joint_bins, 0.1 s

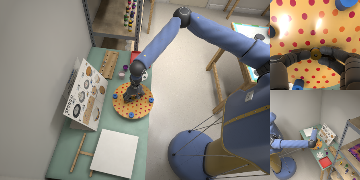R joints 94 18 -107 96 -74 2 128, 757 7 63, 0 0 -100, 78 63 0, 19, tips 0 -22 157, 15 21 160, -15 18 158. Torso joints 708. Base. Camera 599 550 1114, 14 -50 -85, -93 -37 6

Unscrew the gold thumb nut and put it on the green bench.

130 127 124 128 132 130 92 6 128 128 128 128 128 128 128 128 128 129 128 128 128
